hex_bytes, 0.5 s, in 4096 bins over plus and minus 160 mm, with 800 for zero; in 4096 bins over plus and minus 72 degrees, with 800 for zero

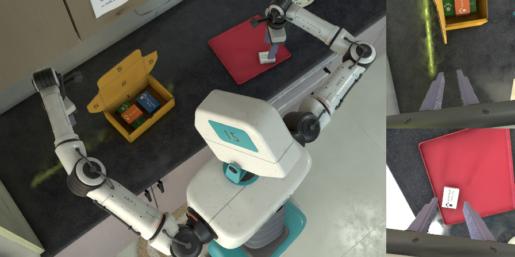R 279 1544 979, 0 100 0, -13 0 99, 60. L -413 1428 638, -1 100 0, 69 0 -72, 30. Base. Camera 1619, 0 92 39, 100 0 0

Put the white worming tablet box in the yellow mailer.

7F9800A4F8008008008E1800800800800800800C4D800800800
